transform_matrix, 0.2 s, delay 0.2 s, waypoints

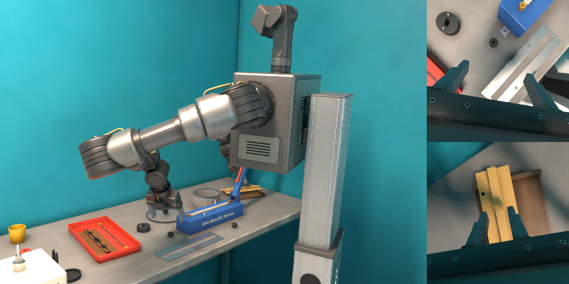R 406 -651 68, -28 -37 -88, -80 60 0, 34. L 412 67 119, 9 -43 -90, -98 -20 0, 97. Base. Camera -288 1141 656, 43 -88 -20, -89 -45 4
right matrix: -0.532 -0.799 -0.281 0.406 -0.707 0.602 -0.372 -0.651 0.466 0.000 -0.885 0.068; gripper: 0.034
left matrix: 0.177 -0.980 0.086 0.412 -0.879 -0.197 -0.434 0.067 0.443 0.001 -0.897 0.119; gripper: 0.097
base: 0.000 0.000 0.000

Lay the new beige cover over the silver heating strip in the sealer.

right matrix: -0.524 -0.805 -0.276 0.404 -0.711 0.593 -0.378 -0.652 0.468 -0.002 -0.884 0.051
left matrix: 0.187 -0.978 0.094 0.412 -0.874 -0.210 -0.439 0.067 0.449 0.000 -0.894 0.119
